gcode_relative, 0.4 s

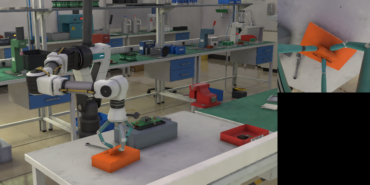R 608 -351 39, 0 0 -100, 3 -100 0, 44, tips 0 -29 167, 24 14 167, -24 14 167. Base. Camera 1726 -1413 671, -67 71 -23, 73 68 -1

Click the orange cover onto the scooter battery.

G91 G1 X0.4 Y-0.3 Z-8.4
